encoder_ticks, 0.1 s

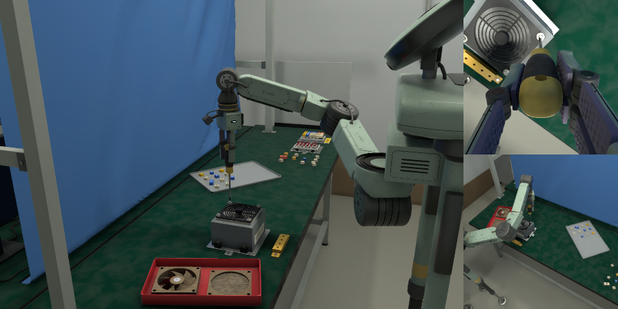R joints 71 109 -74 83 -72 108 -26, 702 -243 272, 0 0 -100, 68 -73 0, 30. Torso joints 605. Base. Camera 240 1002 712, 32 -89 -31, -94 -34 -2
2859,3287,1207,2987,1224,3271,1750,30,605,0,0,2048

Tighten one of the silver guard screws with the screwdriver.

2858,3286,1209,2986,1223,3273,1412,21,605,0,0,2048
